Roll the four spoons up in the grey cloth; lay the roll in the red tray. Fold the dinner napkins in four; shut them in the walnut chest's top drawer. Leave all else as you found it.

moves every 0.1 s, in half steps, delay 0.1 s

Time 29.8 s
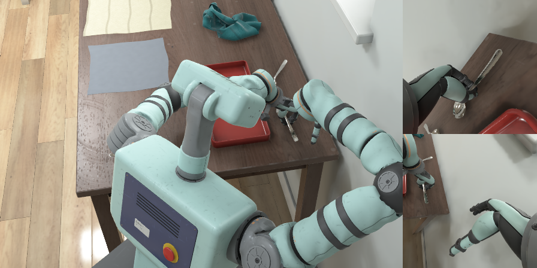C546 R563744480500600500569500572081t513490603i518589604m503590605e575692393 L550796539498599511401500483000t512466604i518458605m503457605e458773546

Lt501496499
hold
hold
L499498498t500498499i500502499
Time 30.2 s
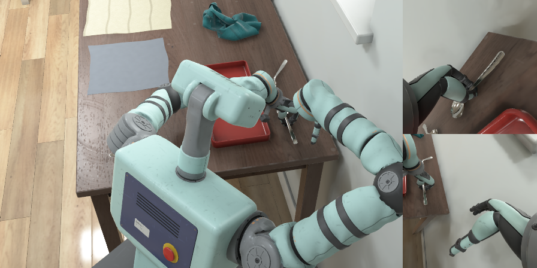C546 R563744480500600500569500572081t513490603i518589604m503590605e575692393 L550797539498599511401500483000t512466604i518457605m503457604e458774546

Lt500500499i500501500
Lt500501500i500499500m500499500
Lt500502500i500498500m500498500
Lt500503500i500497499m500497500
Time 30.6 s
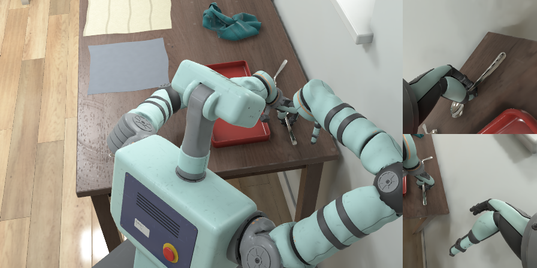C546 R563744480500600500569500572081t513490603i518589604m503590605e575692393 L550797539498599511401500483000t512467603i518457605m503457604e458774546

Lt500508501i500490500m500490501
Lt501514501i500485501m500485501
Lt501514501i500486501m500486501
Lt501508500
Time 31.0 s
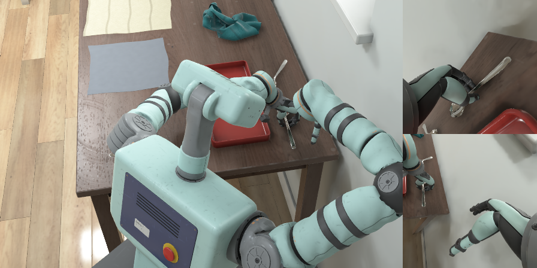C546 R563744480500600500569500572081t513490603i518589604m503590605e575692393 L550797539498599511401500483018t512476604i518445605m503446605e458774546

Lt500503500
hold
hold
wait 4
L497488500t500505500i500495500m500495500
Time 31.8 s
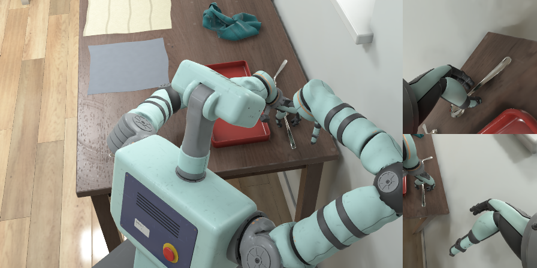C546 R563744480500600500569500572081t513490603i518589604m503590605e575692393 L550797539498599511401500483030t513482605i518440605m503440605e458774546

L497480503t500511500i500490500m500489500
L497468505500502500500t500513500i500488500m500488500
L496458508500504500500m500491500
L493456521498508501500t500505500
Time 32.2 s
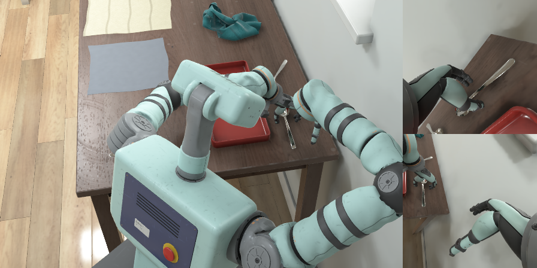C546 R563744480500600500569500572081t513490603i518589604m503590605e575692393 L549792540498599511401500484050t513492605i518429606m503429605e458771547

L492458535500512503500
L488468553501518504500
L486478565501524504500
L485486574501526504500
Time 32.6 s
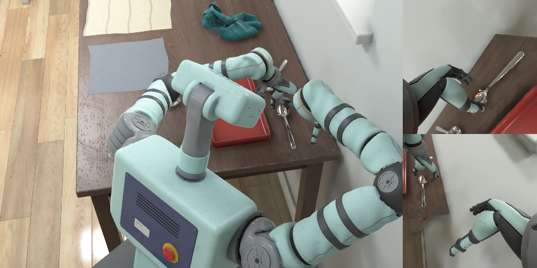C546 R563744480500600500569500572081t513490603i518589604m503590605e575692393 L547785549497599511400497496056t512495605i518427606m503426605e457766549

L484490579501528507500
L484492579501530507500
L484492579502530506500
L483498575502528506500
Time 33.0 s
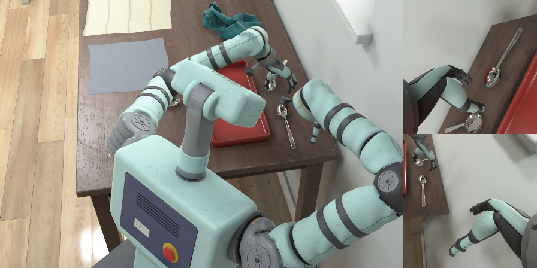C546 R563744480500600500569500572081t513490603i518589604m503590605e575692393 L544784567495599511402493518056t512495605i518427606m503426605e457762550

L485504568504524505500
L487514557503520503500
L489520544501518502500
L493522529503512500500
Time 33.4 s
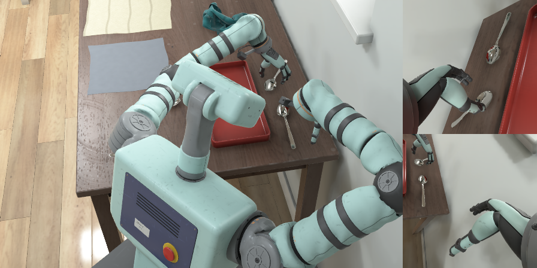C546 R563744480500600500569500572081t513490603i518589604m503590605e575692393 L541786582494599512407490535056t512495605i518427606m503426605e463759549

L494526515503506500500
L497524505
L497522500
L499520498
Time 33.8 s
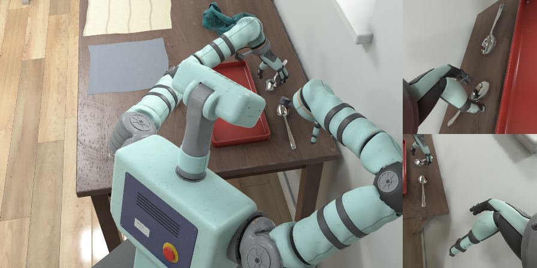C546 R563744480500600500569500572081t513490603i518589604m503590605e575692393 L540792586495599514409490539056t512495605i518427606m503426605e466759548

L500516497
L499510496
L497504497500502500500
hold
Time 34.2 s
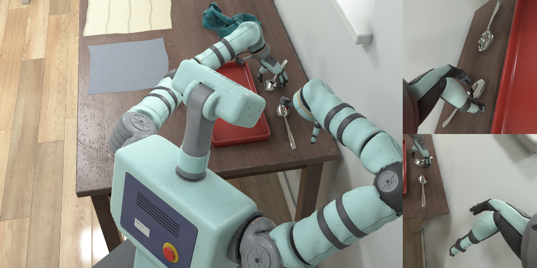C546 R563744480500600500569500572081t513490603i518589604m503590605e575692393 L541796586495599514409490539056t512495605i518427606m503426605e466761548

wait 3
Lt500495500i500504500m500505500
L499498498498500501500
Li500504500m500505500
L499498498496500501500t500496500i500505500m500505500
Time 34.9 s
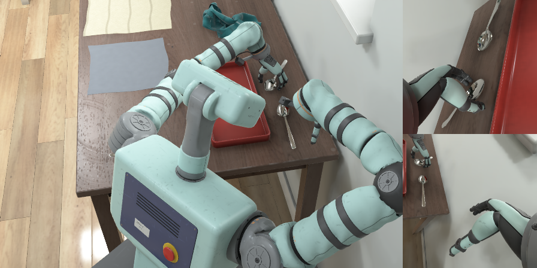C546 R563744480500600500569500572081t513490603i518589604m503590605e575692393 L541797586494599513409490540050t513492605i518430606m503430605e466761547

L499498498t500496500m500505500
L499498498498498501500t500496500i500505500m500505500
Lt500496500i500505500m500505500
Lt500496500i500505500m500505500
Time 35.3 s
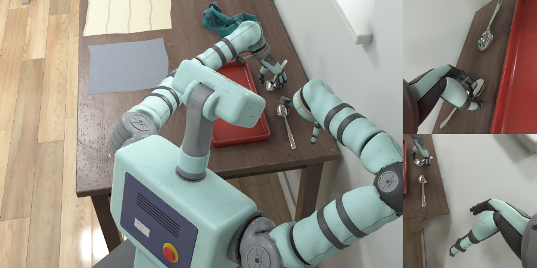C546 R563744480500600500569500572081t513490603i518589604m503590605e575692393 L541797586494599511409490540041t513488605i518434606m503435605e468760547

Lt500496500i500506500m500505500
Lt500501500i500506500m500503500
Lt500495499i500503499m500501499
Lt501489498i500505499m500502499
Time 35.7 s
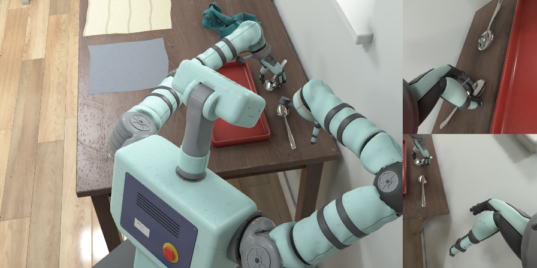C546 R563744480500600500569500572081t513490603i518589604m503590605e575692393 L541797586493599511409490540035t513487605i518439606m503440606e468760547

Lt501483497i500507498m500503499
Lt501486497
Lt500490498i500508498m500505499
Lt500494499m500505499
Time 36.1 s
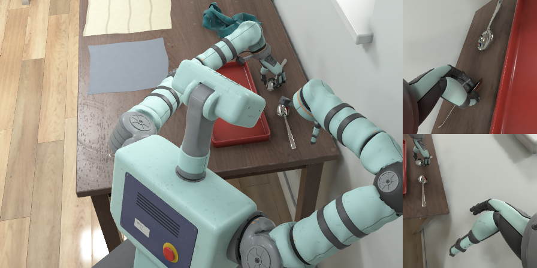C546 R563744480500600500569500572081t513490603i518589604m503590605e575692393 L541797586493599511409489540018t513474603i518445604m503442605e468760547

Lm500505499
Lt500495499i500503500m500505499
Lt501492498i500506499m500505499
L497496497499500498500t501495498i500504499m500503499
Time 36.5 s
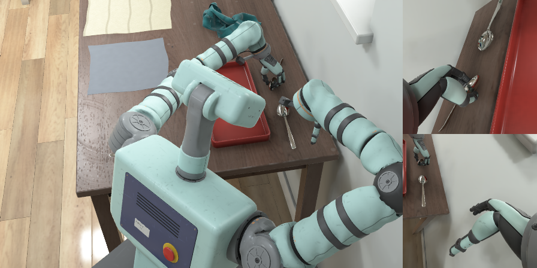C546 R563744480500600500569500572081t513490603i518589604m503590605e575692393 L541797586493599511409490540008t513469602i518450603m503447604e468760547

Lt500502501i500500501m500499501
L497494500497502497500t500500501i500502500m500502501
L497492500496502495500t500498500
L497492497497500497500t500495499i499505499m500504500
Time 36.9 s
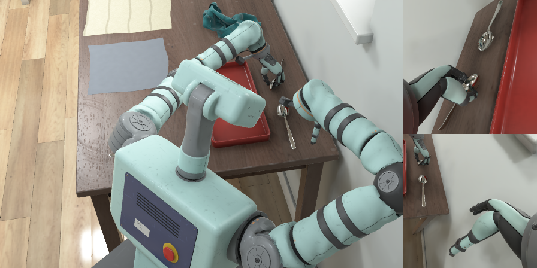C546 R563744480500600500569500572081t513490603i518589604m503590605e575692393 L541797586495599509409491540005t514468602i518452604m503449604e468760547

L496494495497500497500t500493498i499506499m500504499
L497494497t500493497i499506498m500505498
L497494497499500498500t501491497i500507498
Lt501489496i500508497m501505498
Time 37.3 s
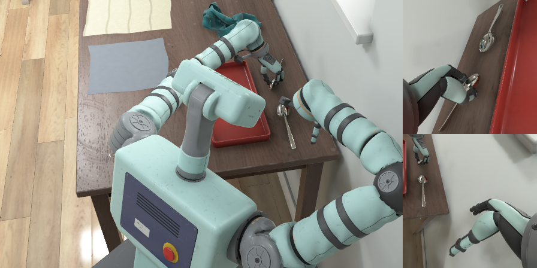C546 R563744480500600500569500572081t513490603i518589604m503590605e575692393 L541796586497600507409494541000t513466602i517454604m503452604e468760547

hold
Lt501488496i500508497
Lm500505499
Lt501488495i499509497
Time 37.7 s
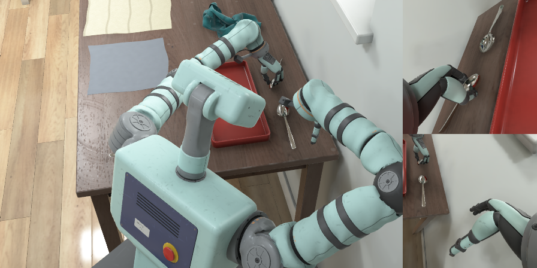C546 R563744480500600500569500572081t513490603i518589604m503590605e575692393 L541796586497600507409495541000t513466602i518455604m504453604e468760547

Lt501487494m500506498
hold
hold
hold
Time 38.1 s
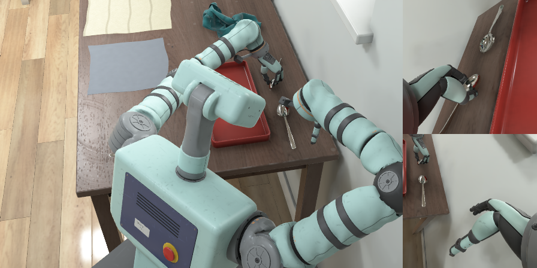C546 R563744480500600500569500572081t513490603i518589604m503590605e575692393 L541796586497600507409495541000t513466603i517455604m504454605e467760547

hold
hold
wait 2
L499492496t502483492i500512494
L498488494t502482492m500506497
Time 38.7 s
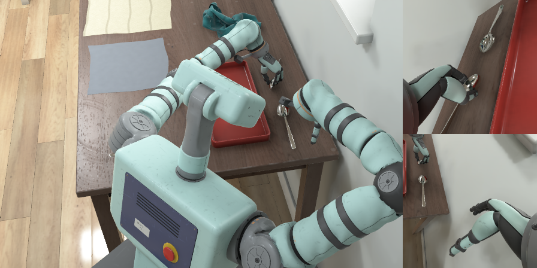C546 R563744480500600500569500572081t513490603i518589604m503590605e575692393 L541796586497600507409495541000t514466603i517455604m504454605e467760547

L496484495t502481491i499513494m500507497
L495480497i498511495
L495472497t501487495i499507497m500504499
L496468498i500508497
